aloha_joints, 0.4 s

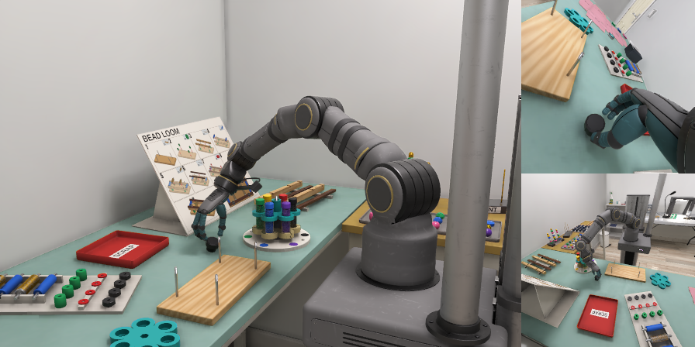R joints 34 60 8 61 34 65 -108, 557 -159 48, 1 1 -100, 47 88 1, 35, tips 13 15 105, 18 61 105, 3 63 106. Torso joints 539. Base. Camera -102 894 501, 43 -87 -23, -90 -44 -1
[0.592, 1.040, 0.141, 1.069, 0.593, 1.135, -1.890, 0.43, 0.013, 0.015, 0.105, 0.018, 0.061, 0.105, 0.003, 0.063, 0.106, 0.539, 0.000, 0.000, 0.000]

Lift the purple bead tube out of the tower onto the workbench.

[0.715, 0.838, 0.133, 1.171, 0.556, 1.316, -1.959, 0.54, 0.013, 0.011, 0.105, 0.018, 0.067, 0.105, 0.003, 0.068, 0.106, 0.539, 0.000, 0.000, 0.000]
